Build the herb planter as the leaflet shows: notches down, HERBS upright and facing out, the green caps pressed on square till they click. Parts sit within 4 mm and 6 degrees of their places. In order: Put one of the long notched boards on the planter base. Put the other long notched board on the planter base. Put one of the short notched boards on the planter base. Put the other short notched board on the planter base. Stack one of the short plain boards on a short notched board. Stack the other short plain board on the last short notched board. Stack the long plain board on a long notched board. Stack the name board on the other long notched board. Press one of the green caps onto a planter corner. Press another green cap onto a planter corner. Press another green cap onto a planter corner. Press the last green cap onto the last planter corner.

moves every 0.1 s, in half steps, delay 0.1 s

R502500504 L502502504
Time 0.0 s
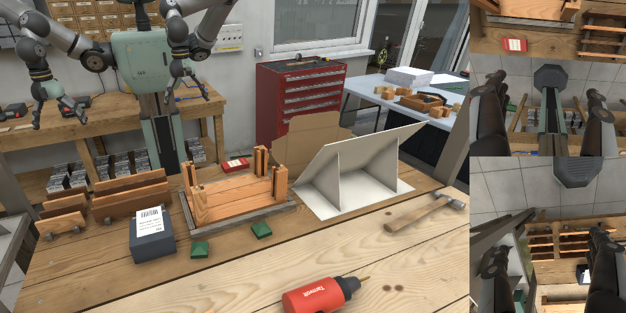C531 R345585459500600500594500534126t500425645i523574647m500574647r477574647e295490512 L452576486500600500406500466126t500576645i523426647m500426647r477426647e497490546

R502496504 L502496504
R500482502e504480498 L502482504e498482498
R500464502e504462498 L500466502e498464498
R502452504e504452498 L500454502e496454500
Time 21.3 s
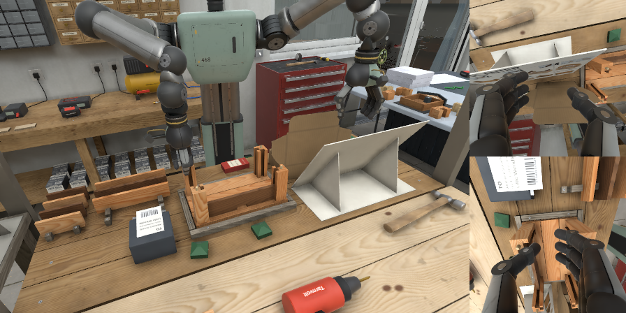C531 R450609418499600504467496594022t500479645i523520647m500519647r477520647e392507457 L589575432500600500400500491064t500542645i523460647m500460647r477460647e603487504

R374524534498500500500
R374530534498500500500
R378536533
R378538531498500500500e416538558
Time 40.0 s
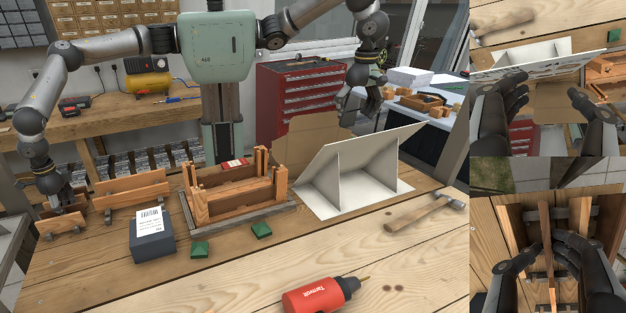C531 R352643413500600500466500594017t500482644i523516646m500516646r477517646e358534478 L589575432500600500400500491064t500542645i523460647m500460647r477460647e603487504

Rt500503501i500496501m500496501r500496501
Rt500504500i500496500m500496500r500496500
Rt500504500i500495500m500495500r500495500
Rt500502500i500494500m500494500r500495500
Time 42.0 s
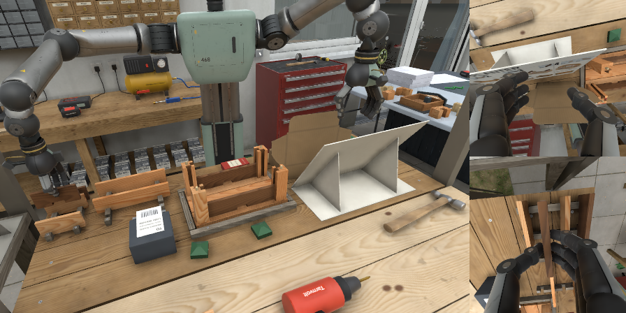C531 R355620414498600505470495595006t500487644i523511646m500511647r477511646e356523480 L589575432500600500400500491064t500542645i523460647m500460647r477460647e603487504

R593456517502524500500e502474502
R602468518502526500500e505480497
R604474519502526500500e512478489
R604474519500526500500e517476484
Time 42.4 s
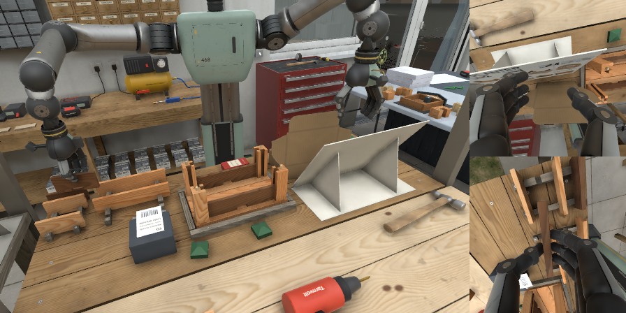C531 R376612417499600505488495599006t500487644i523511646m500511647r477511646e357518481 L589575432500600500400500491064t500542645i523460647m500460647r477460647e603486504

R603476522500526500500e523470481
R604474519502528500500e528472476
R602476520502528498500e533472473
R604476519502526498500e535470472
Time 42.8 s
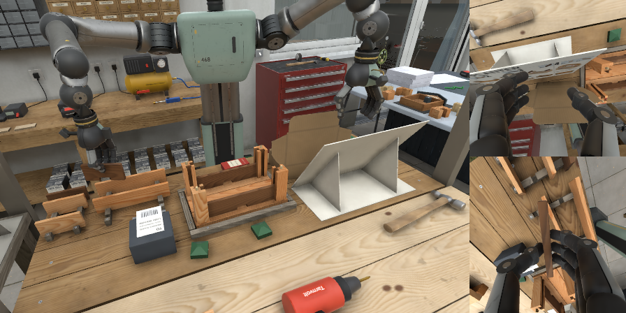C531 R398606421500600505508495600006t500487644i523511646m500511647r477511646e362512477 L589575432500600500400500491064t500542645i523460647m500460647r477460647e603487504

R602474520500526500500e539474470
R602476520500526500500e544472468
R604480519500526500500e552468467
R606482519502528498500e556476464
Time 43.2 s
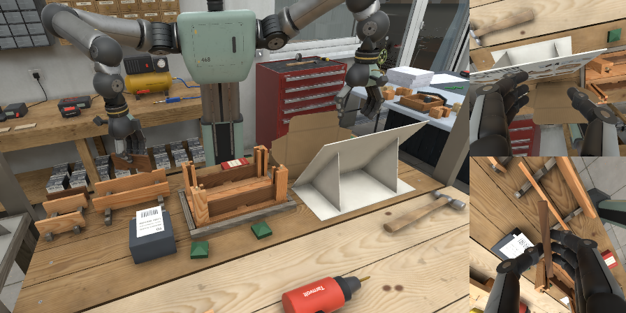C531 R421601425500600505527495596006t500487644i523511646m500511647r477511646e371506471 L589575432500600500400500491064t500542645i523460647m500460647r477460647e603487504

R610486520502530498500e557486462
R615490521500530498500e565490460
R615496521500530500500e576480462
R613500522500530500500e583480464
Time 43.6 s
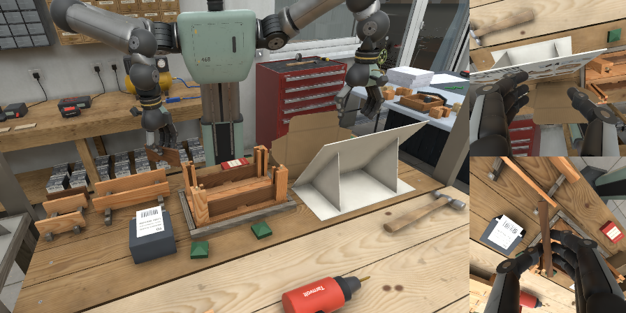C531 R446599429502600505548495588006t500487644i523511646m500511647r477511646e385502463 L589575432500600500400500491064t500542645i523460647m500460647r477460647e603486504

R615500521500530500500
R617502523500530498500
R615502521500530498500
R613502522500530498500
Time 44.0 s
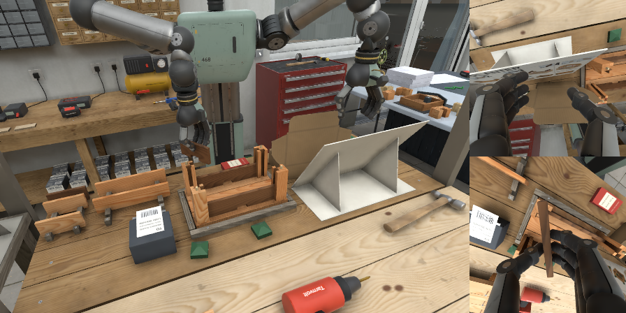C531 R471599433503600504566495575006t500487644i523511646m500511647r477511646e403503455 L589575432500600500400500491064t500542645i523460647m500460647r477460647e603487504

R615502521500530498500e598508480
R615500523500530500500e601504487
R615500523500530500500e605508493
R615502523500530498500t500522488i500486494m500485493e605500503
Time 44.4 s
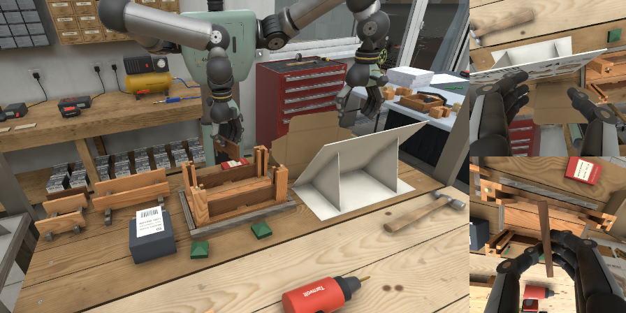C531 R496599438504600504581495558006t500487644i523511646m500511647r477511646e425504452 L589575432500600500400500491064t500542645i523460647m500460647r477460647e603487504

R615502521500530498500e609494512
R610500520500528498500e606502517
R596502519498526498500
R577508517498522498500
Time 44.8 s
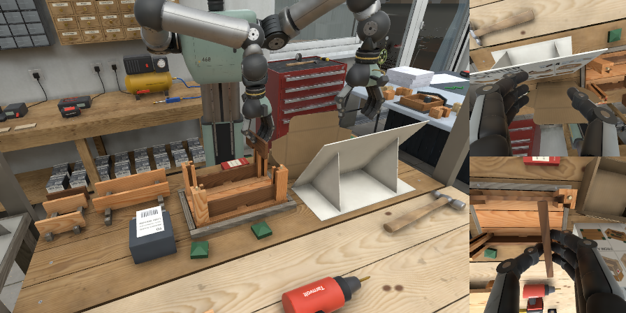C531 R521599442505600502592495539006t500487644i523511646m500511646r477511646e447505455 L589575432500600500400500491064t500542645i523460647m500460647r477460647e603486504

R547518511500514500500
R522524506
R505520503500502498500
R498512502
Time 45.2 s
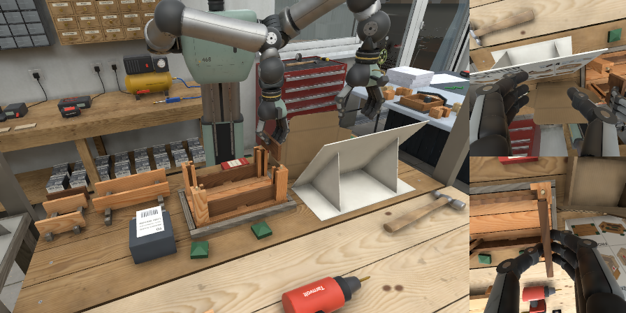C531 R528603443505600502594495533006t500487644i523511646m500511646r477511646e455509457 L589575432500600500400500491064t500542645i523460647m500460647r477460647e603486504

hold
hold
hold
hold
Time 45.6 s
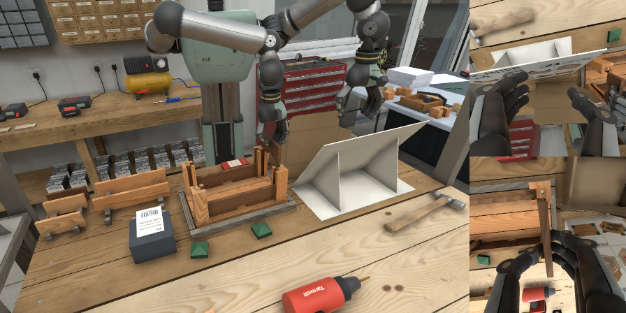C531 R528604443505600502594494533006t500487644i523511646m500511646r477511646e454509457 L589575432500600500400500491064t500542645i523460647m500460647r477460647e603486504

hold
R492502502
hold
hold
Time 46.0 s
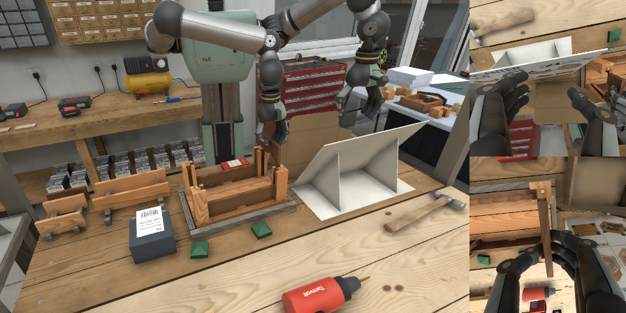C531 R527604443505600502594494533006t500487644i523511646m500511646r477511646e454509456 L589575432500600500400500491064t500542645i523460647m500460647r477460647e603486504

hold
hold
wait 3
R495504503
R495510503
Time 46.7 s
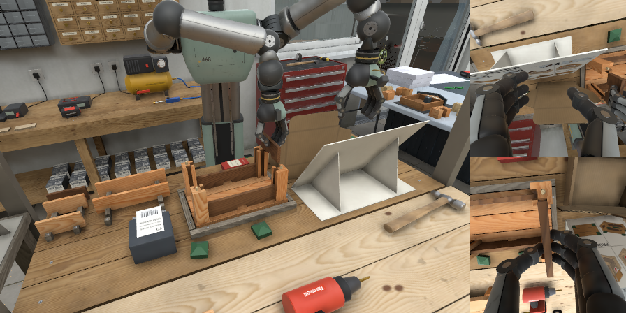C531 R527604443505600502594494533006t500487644i523511646m500511646r477511646e454510456 L589575432500600500400500491064t500542645i523460647m500460647r477460647e603486504

R495512503
R496512501
R496512501
R498512502
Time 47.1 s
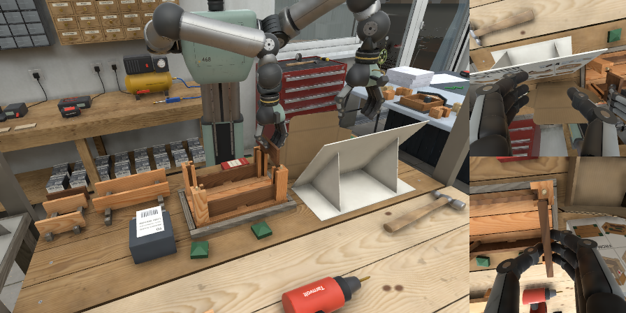C531 R527607443505600502594494533006t500487644i523511646m500511646r477511646e454511456 L589575432500600500400500491064t500542645i523460647m500460647r477460647e603486504

R498512502
R498512502
R496512503
R496512503
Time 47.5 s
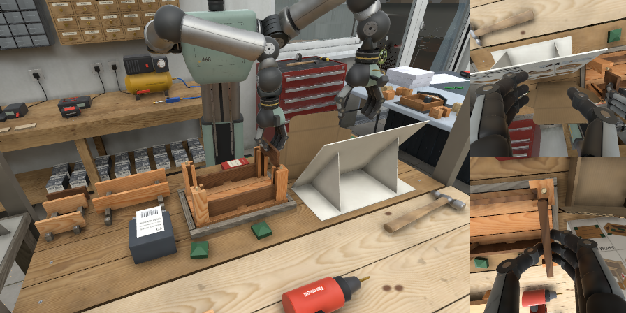C531 R527609443505600502594494533006t500487644i523511646m500511646r477511646e454513456 L589575432500600500400500491064t500542645i523460647m500460647r477460647e603486504

R496512501
hold
hold
hold
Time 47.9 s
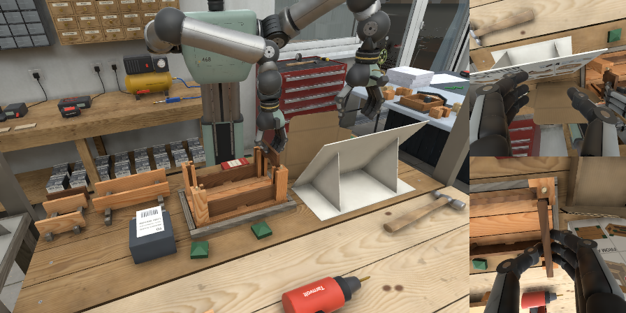C531 R527611443505600502594494533006t500487644i523511646m500511646r477511646e454514455 L589575432500600500400500491064t500542645i523460647m500460647r477460647e603486504

R496510503
R496522503
R496542503
R498558500498498500500
R496570501t500522489m500484492e512536500
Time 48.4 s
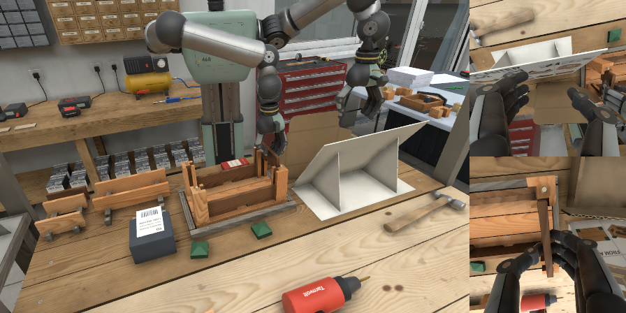C531 R527617443505600502594494533006t500487644i523511646m500511646r477511646e455519455 L589575432500600500400500491064t500542645i523460647m500460647r477460647e603486504

R496572501e515540501
R496568501e515540503
R496560501e513536503
R496546501
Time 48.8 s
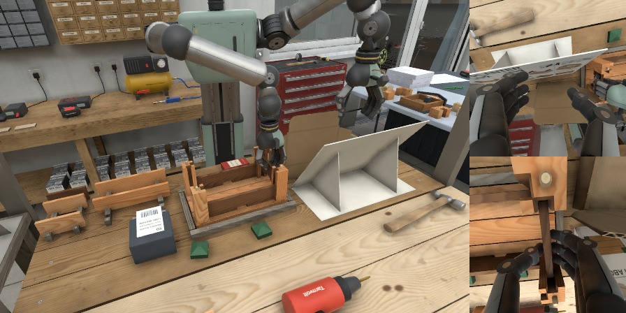C531 R527632443505600502594495534006t500487644i523511646m500511646r477511646e458527455 L589575432500600500400500491064t500542645i523460647m500460647r477460647e603487504

R496530501
R496518501
R494510501
hold
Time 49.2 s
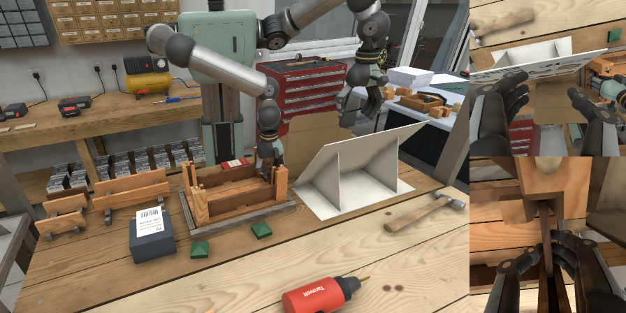C531 R527637443505600502594495534006t500487644i523511646m500511646r477511646e459530456 L589575432500600500400500491064t500542645i523460647m500460647r477460647e603486504

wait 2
Rt500511495i500493497m500492496r500493497
R496500501t500499500i500499500m500499500r500499500
Ri500501500m500501500r500501500
hold
Rt500499500i500501500r500501500
R496498501m500500499
R496486501t500495500i500505500m500505500r500505500
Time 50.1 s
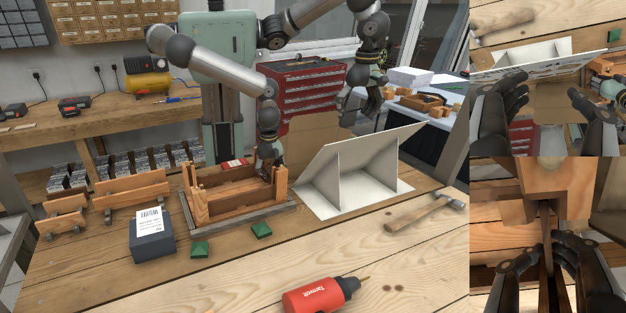C531 R527638443505600501594495534010t500485644i523513647m500513647r477514647e459530456 L589575432500600500400500491064t500542645i523460647m500460647r477460647e603486504

R496472503t500494500i500507499m500507499r500507499
R496446503
R498422502i500503500m500503500r500503500
R495404503t500498501e486434501
